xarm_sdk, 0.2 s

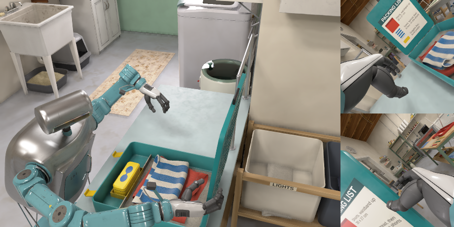R 855 -208 1132, 35 94 4, 94 -34 -5, 49, tips 15 15 124, 21 79 125, 4 79 125. L 499 290 1021, 31 0 -95, -94 18 -30, 50, tips 15 -15 124, 21 -79 126, 4 -79 126. Base. Camera 989 -888 1893, -28 77 -57, 95 32 -4
right.set_servo_cartesian([854.9, -208.4, 1132.4, -51.4, -86.5, -58.8])
right.set_gripper_position(432)
right.move_thumb(14.7, 15.0, 124.1)
right.move_index(20.8, 78.6, 125.4)
right.move_middle(3.9, 79.0, 125.4)
left.set_servo_cartesian([498.5, 289.5, 1021.4, -162.3, 3.3, -99.6])
left.set_gripper_position(439)
left.move_thumb(15.2, -14.6, 124.3)
left.move_index(20.8, -78.8, 125.7)
left.move_middle(4.3, -79.4, 125.6)
base.move(0.0, 0.0, 0.0)

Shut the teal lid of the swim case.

right.set_servo_cartesian([856.7, -194.9, 1132.4, -51.3, -86.5, -59.0])
right.set_gripper_position(375)
right.move_thumb(15.7, 21.0, 124.1)
right.move_index(20.8, 74.6, 125.5)
right.move_middle(3.9, 77.0, 125.4)
left.set_servo_cartesian([498.3, 289.4, 1021.6, -162.2, 3.3, -99.6])
left.set_gripper_position(441)
left.move_thumb(15.4, -14.9, 124.4)
left.move_index(20.7, -79.0, 125.7)
left.move_middle(4.3, -79.1, 125.7)
base.move(0.0, 0.3, 0.0)
